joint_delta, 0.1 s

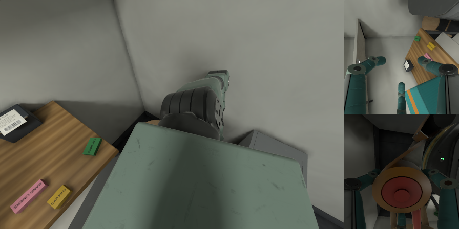R joints -28 66 -79 99 -22 -40 73, -104 -418 462, 0 0 -100, 64 76 0, 99, tips 0 -58 147, 49 28 147, -51 30 147. L joints 94 85 -58 127 -56 69 163, 331 210 1158, 23 -88 -42, -58 23 -78, 79, tips 0 48 147, 41 -23 146, -41 -24 147. Torso joints 272. Base. Head -75 54. Camera 41 -70 1297, 15 -56 -81, -96 -27 0

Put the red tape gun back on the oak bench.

R493507504513501493501485t500537493i453473484m547470485 L520498487495501505502501t500500500i500500500m500500500 T525 B500500500 E500500
